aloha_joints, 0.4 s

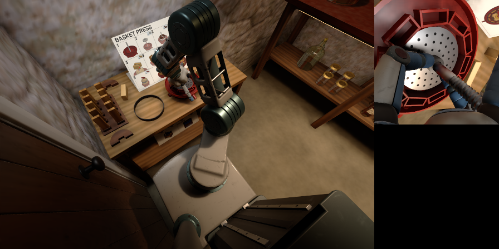R joints 46 -62 24 129 30 12 102, 559 -182 70, 34 -41 -85, -18 -91 37, 19, tips 0 -18 155, 125 0 138, 0 20 155, -125 0 138. Torso joints 584. Base. Camera -5 130 737, 40 -25 -88, -52 -85 0
[0.807, -1.084, 0.418, 2.249, 0.522, 0.201, 1.777, 0.12, 0.000, -0.018, 0.155, 0.125, 0.000, 0.138, 0.000, 0.020, 0.155, -0.125, 0.000, 0.138, 0.584, 0.000, 0.000, 0.000]

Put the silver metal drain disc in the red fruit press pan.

[0.804, -1.080, 0.297, 2.249, 0.535, 0.309, 1.714, 0.10, 0.000, -0.016, 0.155, 0.123, 0.000, 0.138, 0.000, 0.019, 0.155, -0.123, 0.000, 0.138, 0.584, 0.000, 0.000, 0.000]
